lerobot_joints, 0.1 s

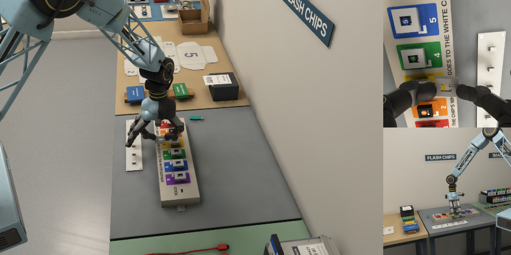R joints 7 35 25 112 -23 39 -119, 647 129 74, -1 -1 -100, -87 49 1, 28, tips 0 -28 158, 30 106 171, 0 23 160, -30 107 170. Torso joints 512. Camera 258 -768 899, 39 68 -62, 87 -49 1
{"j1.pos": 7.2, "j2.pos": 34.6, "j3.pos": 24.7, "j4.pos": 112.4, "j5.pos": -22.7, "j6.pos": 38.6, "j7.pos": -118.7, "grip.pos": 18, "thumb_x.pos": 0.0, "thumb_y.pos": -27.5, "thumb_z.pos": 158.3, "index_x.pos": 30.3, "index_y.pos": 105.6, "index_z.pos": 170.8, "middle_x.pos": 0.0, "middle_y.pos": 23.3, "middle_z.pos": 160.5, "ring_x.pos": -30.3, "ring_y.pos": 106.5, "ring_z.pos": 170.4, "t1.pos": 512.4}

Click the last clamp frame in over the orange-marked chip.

{"j1.pos": 5.3, "j2.pos": 38.7, "j3.pos": 25.8, "j4.pos": 104.9, "j5.pos": -24.3, "j6.pos": 42.1, "j7.pos": -121.6, "grip.pos": 9, "thumb_x.pos": 0.0, "thumb_y.pos": -18.1, "thumb_z.pos": 153.8, "index_x.pos": 30.3, "index_y.pos": 102.2, "index_z.pos": 172.7, "middle_x.pos": 0.0, "middle_y.pos": 8.8, "middle_z.pos": 153.5, "ring_x.pos": -30.3, "ring_y.pos": 102.5, "ring_z.pos": 172.3, "t1.pos": 512.4}
